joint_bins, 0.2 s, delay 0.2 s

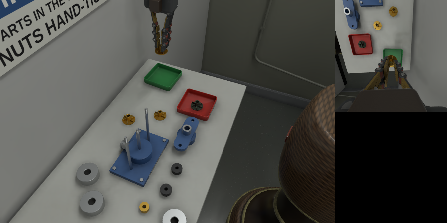R joints -7 22 26 75 0 55 -93, 683 78 189, 2 0 -100, 98 18 2, 15. Torso joints 261. Camera 230 692 670, 39 -56 -73, -82 -57 0

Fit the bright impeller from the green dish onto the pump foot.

110 123 130 133 128 126 146 22 128
